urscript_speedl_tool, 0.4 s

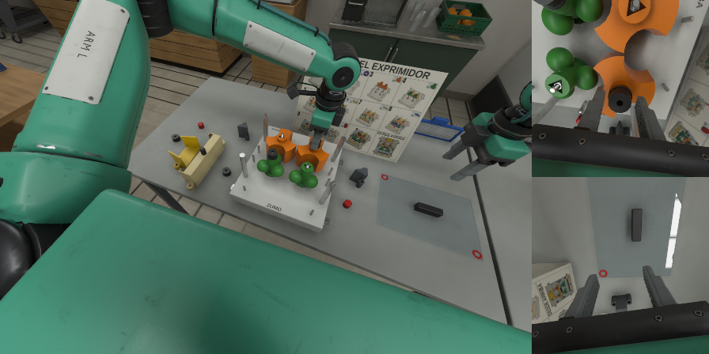R 482 383 281, 0 100 0, -24 -1 -97, 59. L 152 407 394, 0 100 -2, 41 2 91, 41. Base. Camera 1382, 0 84 54, 100 0 0

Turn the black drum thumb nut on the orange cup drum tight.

speedl(in_tool([0.000, 0.000, 0.000, 0.00, 0.00, 0.00]), a=5) # right
rq_move(118) # right
speedl(in_tool([-0.002, -0.001, 0.001, 0.00, 0.00, 0.61]), a=5) # left
rq_move(253) # left
set_base([0.000, 0.000, 0.000])
